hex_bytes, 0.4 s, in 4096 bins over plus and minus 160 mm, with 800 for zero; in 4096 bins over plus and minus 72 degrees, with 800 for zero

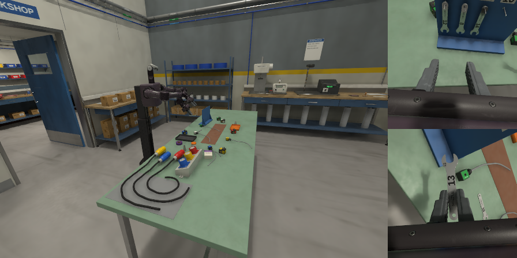R -50 510 1876, 62 77 -12, 56 -55 -63, 13. L 2 455 2125, 66 68 -33, -45 0 -89, 42. Base. Camera 652, -1 35 94, 100 4 0

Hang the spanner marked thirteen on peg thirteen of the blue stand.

96678784A77477E375FF87F85E461D7FE8017FD9F0800800800
